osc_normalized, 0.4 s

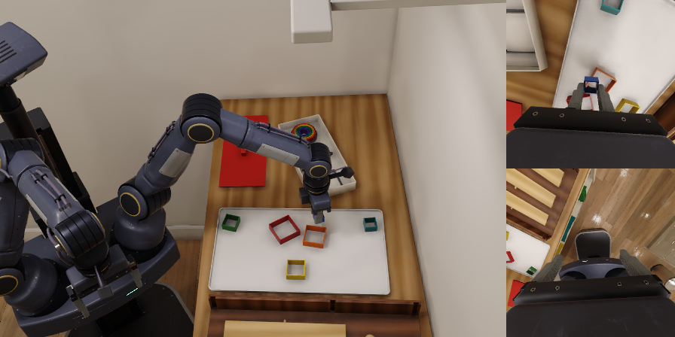R 377 7 310, 0 0 -100, 0 -100 0, 110. L 314 587 80, 0 0 -100, 94 -35 0, 25. Base. Camera 1091 2 1358, -60 31 -74, 53 84 -8

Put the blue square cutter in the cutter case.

[0.000, 0.000, 0.000, 0.000, 0.000, 0.000, -1.00, -0.412, 0.421, 0.002, -0.002, 0.002, 0.072, 0.65, 0.000, 0.000, 0.000]
